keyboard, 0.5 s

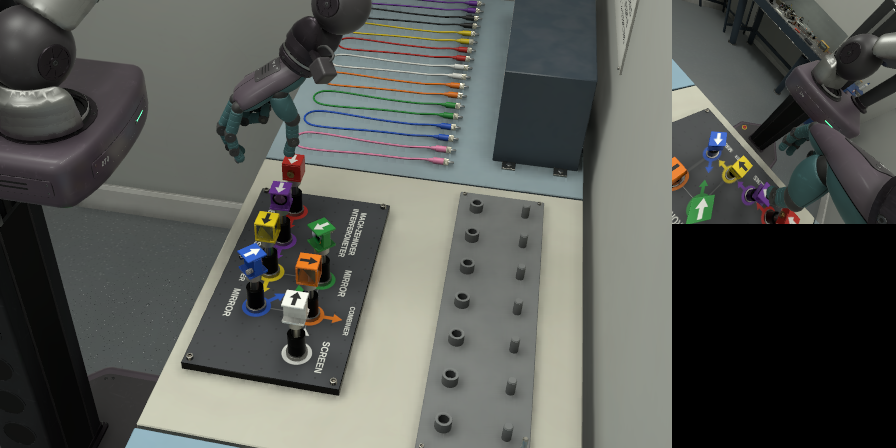R -99 703 1008, 2 100 -1, -100 2 -5, 54, tips 15 12 125, 23 81 126, 7 81 125, -10 40 66, -21 39 60. Base. Camera 915, 0 64 77, 100 0 0

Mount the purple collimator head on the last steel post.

> a28 r20 s53 q13 j1
